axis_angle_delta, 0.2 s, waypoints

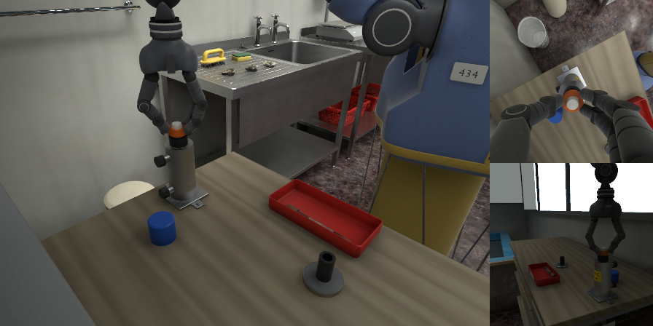R 502 -621 192, 0 0 -100, -63 77 0, 26, tips 0 -24 176, 15 24 177, -15 25 178. Base. Camera 1025 -231 474, -79 -34 -51, -41 91 2

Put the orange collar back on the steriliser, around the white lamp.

position: 0.0 0.0 0.0; gripper: 1.1; thumb: 0.0 0.8 -0.3; index: 0.0 -0.5 -0.2; middle: 0.0 -0.9 -0.3
base: 0.0 0.0 0.0
